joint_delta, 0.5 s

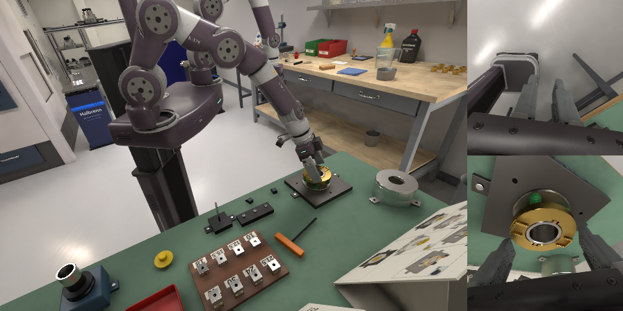R joints -26 31 77 40 -49 16 77, 513 -19 923, 42 -3 -91, 9 100 1, 94. L joints 40 19 22 119 0 20 -140, 296 388 1059, -1 0 -100, 99 -17 0, 24. Torso joints 855. Base. Camera 475 -687 1420, -31 78 -54, 95 29 -12

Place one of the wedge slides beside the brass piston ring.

R512353452701672516439455 L499501500499499501501500
